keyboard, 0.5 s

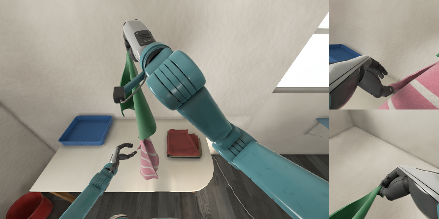R -90 110 363, -35 53 77, -23 -85 48, 0, tips 15 46 121, 22 55 126, 6 54 124. L -182 635 368, 75 38 54, 59 0 -81, 36, tips 15 -21 125, 21 -73 126, 4 -72 125. Base. Head 0 42. Camera 1011, 0 67 74, 100 0 0

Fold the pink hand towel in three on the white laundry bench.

L> d7 f4 w6
